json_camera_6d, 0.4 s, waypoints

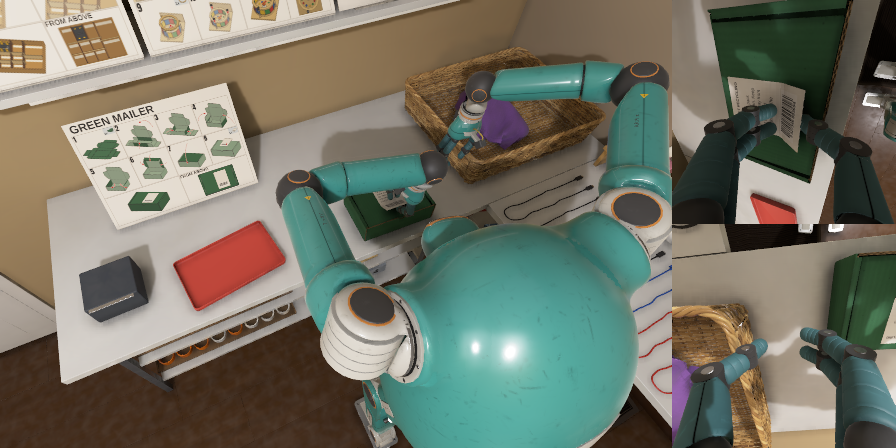R 335 -192 1109, -3 55 83, -92 31 -24, 35, tips 0 -27 145, 12 26 146, -12 25 146. L 168 -65 1071, -17 25 95, 36 92 -18, 21, tips 0 23 146, 12 -16 147, -12 -16 147. Base. Camera 936, 2 -56 -83
{"right": {"position": [0.335, -0.192, 1.109], "rotation": [0.393, 0.771, -0.501, -0.919, 0.312, -0.241], "gripper": 0.035, "thumb": [0.000, -0.027, 0.145], "index": [0.012, 0.026, 0.146], "middle": [-0.012, 0.025, 0.146]}, "left": {"position": [0.168, -0.065, 1.071], "rotation": [0.919, -0.309, 0.246, 0.356, 0.917, -0.177], "gripper": 0.021, "thumb": [0.000, 0.023, 0.146], "index": [0.012, -0.016, 0.147], "middle": [-0.012, -0.016, 0.147]}, "base": [0.000, 0.000, 0.000]}

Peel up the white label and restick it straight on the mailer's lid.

{"right": {"position": [0.335, -0.192, 1.109], "rotation": [0.392, 0.771, -0.502, -0.920, 0.313, -0.237], "gripper": 0.035, "thumb": [0.000, -0.026, 0.145], "index": [0.012, 0.025, 0.146], "middle": [-0.012, 0.025, 0.146]}, "left": {"position": [0.165, -0.064, 1.078], "rotation": [0.921, -0.307, 0.241, 0.386, 0.809, -0.443], "gripper": 0.017, "thumb": [0.000, 0.018, 0.145], "index": [0.012, -0.016, 0.147], "middle": [-0.012, -0.016, 0.147]}, "base": [0.000, 0.000, 0.000]}
